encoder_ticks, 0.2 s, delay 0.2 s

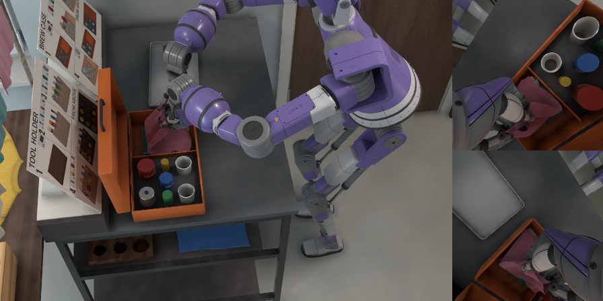R joints 100 23 -86 78 76 -72 -133, 603 -37 898, 70 23 -67, -69 1 -72, 0, tips 15 41 126, 19 53 126, 3 49 127, -12 47 122. L joints 96 23 -80 78 72 -75 -134, 602 39 898, 70 -22 -68, 70 1 72, 0, tips 15 -39 126, 22 -51 126, 4 -48 126, -13 -47 121. Torso joints 446. Base. Camera 529 1314 2507, -6 -58 -81, -99 12 -2
3180,2307,1067,2937,2916,1232,535,0,15,41,126,19,53,126,3,49,127,-12,47,122,3138,2307,1135,2940,2873,1190,526,0,15,-39,126,22,-51,126,4,-48,126,-13,-47,121,446,0,0,2048

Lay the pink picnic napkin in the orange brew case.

3149,2290,1058,2911,2937,1209,532,0,16,64,117,19,38,120,4,42,123,-12,48,121,3107,2293,1123,2922,2888,1170,531,0,17,-63,117,20,-40,121,5,-41,122,-13,-47,121,446,0,0,2048
